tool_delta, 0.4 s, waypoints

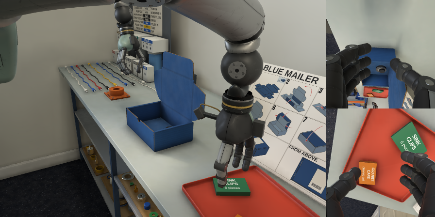R 147 352 490, 0 100 0, 56 0 83, 64, tips 0 -41 145, 23 40 147, 0 40 147, -23 40 147. L -128 283 1102, 15 94 -30, 89 0 46, 29, tips 0 24 145, 23 -23 146, 0 -23 147, -23 -23 146. Base. Camera 1265, 0 39 92, 100 0 0

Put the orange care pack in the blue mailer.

R446453517501500517501t500501500i500500500m500500500r500500500 L499500500500500501501t500500500i500500500m500500500r500500500 B500500500
